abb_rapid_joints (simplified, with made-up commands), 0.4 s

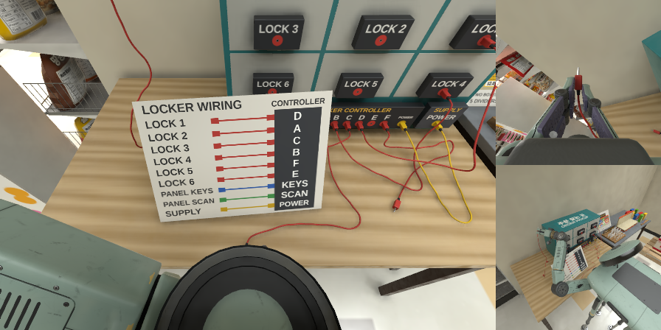R joints -80 109 46 108 -57 -76 -13, 761 211 565, 92 35 -16, 17 -74 -66, 12. Torso joints 601. Base. Head 0 53. Camera 230 0 562, 60 0 -80, 0 -100 0
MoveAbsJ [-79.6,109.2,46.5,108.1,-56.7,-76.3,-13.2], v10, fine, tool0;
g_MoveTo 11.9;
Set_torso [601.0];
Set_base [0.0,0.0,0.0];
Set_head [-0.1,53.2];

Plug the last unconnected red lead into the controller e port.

MoveAbsJ [-79.3,109.7,46.5,108.3,-59.2,-78.4,-12.3], v40, fine, tool0;
g_MoveTo 0.3;
